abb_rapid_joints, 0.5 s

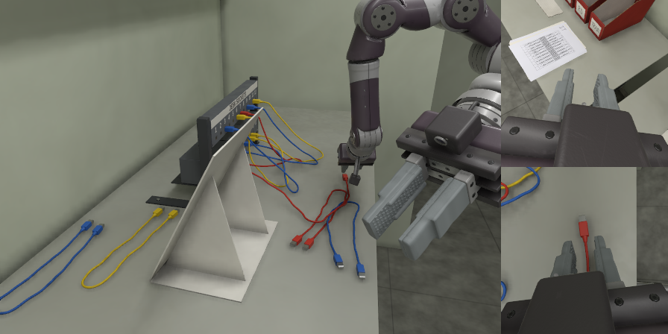R joints -14 50 33 105 84 -45 11, 364 -276 65, 14 -69 -71, -98 -20 1, 27. L joints 55 0 18 135 -9 -32 4, 320 526 364, 55 64 -53, 76 -65 -1, 29. Torso joints 788. Base. Camera 364 848 563, 24 -88 -41, -97 -26 -1
T_ROB_R: MoveAbsJ [-13.5,50.1,33.1,104.9,84.1,-44.7,10.9], vmax, fine, tool0;
T_ROB_R: g_MoveTo 26.6;
T_ROB_L: MoveAbsJ [54.9,0.3,18.2,135.0,-8.8,-31.6,4.1], vmax, fine, tool0;
T_ROB_L: g_MoveTo 28.7;
Set_torso [788.4];
Set_base [0.0,0.0,0.0];

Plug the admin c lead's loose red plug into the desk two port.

T_ROB_R: MoveAbsJ [-8.1,54.0,34.1,100.5,78.3,-45.6,11.5], vmax, fine, tool0;
Set_base [0.1,0.0,0.0];
